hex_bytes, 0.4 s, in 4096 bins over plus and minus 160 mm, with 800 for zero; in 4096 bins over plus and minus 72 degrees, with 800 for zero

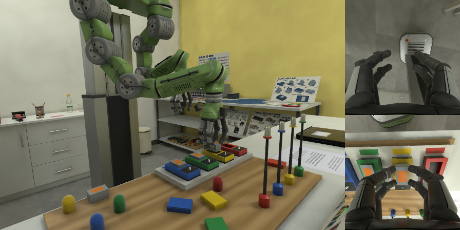R 144 227 711, 0 100 0, 76 0 65, 24, tips 18 -21 146, 18 19 146, -18 19 146, -18 -21 146. L 45 141 1022, 0 100 0, -64 0 -77, 49, tips 18 33 147, 18 -32 147, -18 -32 147, -18 32 147. Base. Camera 1057, -1 17 99, 100 3 0

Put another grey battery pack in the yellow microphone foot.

7FA7FB8548008007F9ED08008008008008008008008008008008008008008008008008008009B5800800800800800800800800800800800800800800800
